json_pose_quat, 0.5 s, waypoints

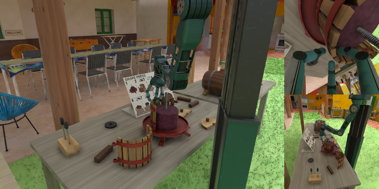R 277 -302 181, 12 45 -88, 2 89 45, 34, tips 0 -25 152, 22 13 153, -22 13 152. Base. Camera 94 800 619, 21 -92 -34, -97 -22 -1
{"arm": {"position": [0.277, -0.302, 0.181], "rotation": [0.058, 0.023, 0.971, 0.233], "gripper": 0.034, "thumb": [0.000, -0.025, 0.152], "index": [0.022, 0.013, 0.153], "middle": [-0.022, 0.013, 0.152]}, "base": [0.000, 0.000, 0.000]}

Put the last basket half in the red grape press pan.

{"arm": {"position": [0.280, -0.302, 0.212]}, "base": [0.000, 0.000, -0.001]}
